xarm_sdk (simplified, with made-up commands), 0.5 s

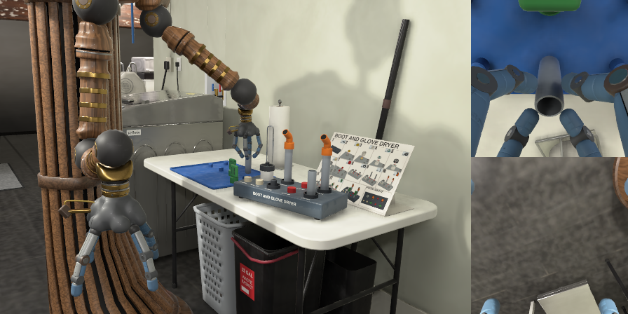R 301 -599 92, 0 0 -100, 42 91 0, 195, tips 0 -110 179, 109 0 179, 0 109 179, -109 0 179. L 395 739 103, 7 7 -99, -100 0 -7, 43, tips 0 31 179, 31 0 179, 0 -31 179, -31 0 179. Base. Camera 720 -1440 547, -17 96 -20, 98 18 2
right.set_servo_cartesian([301.2, -599.4, 92.3, 180.0, 0.0, 155.1])
right.set_gripper_position(850)
right.move_thumb(0.0, -109.6, 178.9)
right.move_index(109.4, 0.0, 179.0)
right.move_middle(0.0, 109.4, 179.0)
right.move_ring(-109.4, 0.0, 179.0)
left.set_servo_cartesian([395.0, 739.4, 103.4, -175.8, 4.1, -89.9])
left.set_gripper_position(187)
left.move_thumb(0.0, 31.4, 178.7)
left.move_index(31.1, 0.0, 178.6)
left.move_middle(0.3, -31.1, 178.7)
left.move_ring(-31.1, -0.2, 178.5)
base.move(0.0, 0.0, 0.0)

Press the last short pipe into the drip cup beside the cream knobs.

right.set_servo_cartesian([301.0, -599.4, 92.4, 179.9, 0.0, 155.1])
left.set_servo_cartesian([395.0, 739.6, 97.5, -175.7, 4.3, -89.9])
left.set_gripper_position(155)
left.move_thumb(0.0, 25.9, 178.7)
left.move_index(26.1, 0.0, 178.6)
left.move_middle(0.3, -26.1, 178.7)
left.move_ring(-26.0, -0.2, 178.5)
base.move(0.1, 0.1, 0.0)
